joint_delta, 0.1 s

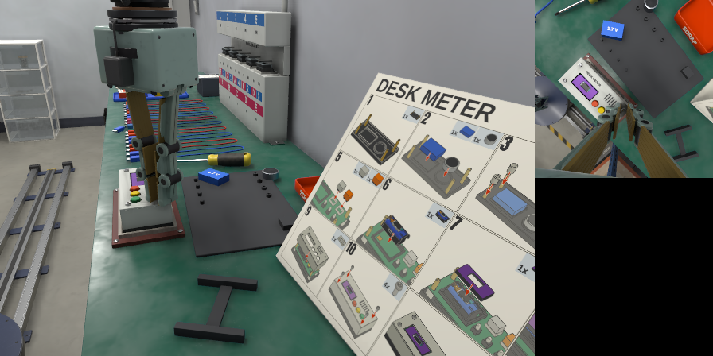R joints -17 42 103 0 35 -73, 772 225 79, 0 0 -100, 100 -1 0, 15. Torso joints 146. Base. Camera 1214 -178 346, -48 79 -40, 85 52 1

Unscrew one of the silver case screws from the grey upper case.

R500500500500500700500
